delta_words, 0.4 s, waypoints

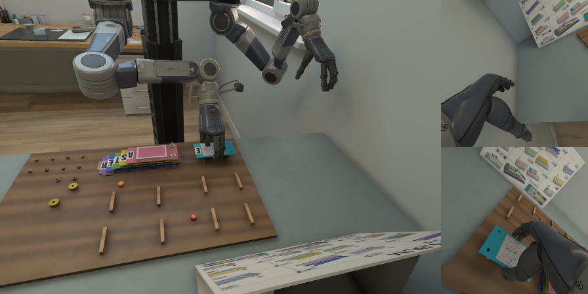R 19 461 582, 0 100 0, 23 0 -97, 69, tips 15 5 124, 24 90 125, 6 89 125, -10 41 61, -22 40 55. L 333 279 746, 3 100 -3, -56 4 83, 96, tips 15 12 123, 21 -106 124, 4 -106 125, -13 -107 122, -28 -104 102. Base. Camera 1311, 5 62 79, 100 -8 0

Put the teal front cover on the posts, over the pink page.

R left 47 up 36 near 11 tipaway 0 close 15t500505500i500498500m500497500r500500500l500500500 L right 0 tipaway 0t500500500 B500500500
